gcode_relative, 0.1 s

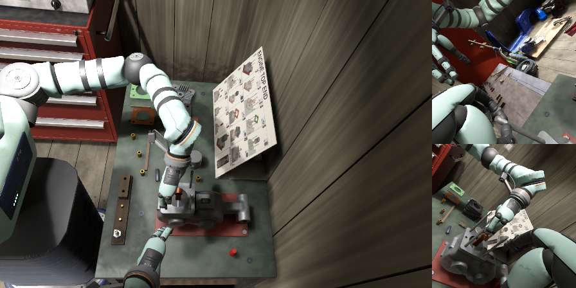R 475 -185 1081, 7 20 -98, 37 91 21, 81, tips 13 -10 103, 18 89 104, 3 90 105. L 488 -33 1017, -1 -4 -100, 19 98 -4, 0, tips 14 -33 90, 15 -48 91, 6 -37 53. Base. Camera 512 -331 1797, 12 51 -85, 99 -2 13

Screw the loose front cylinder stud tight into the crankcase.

T2 G91 G1 X0.0 Y-0.4 Z0.5 A0.0 B-0.2 C-6.3 S0.0
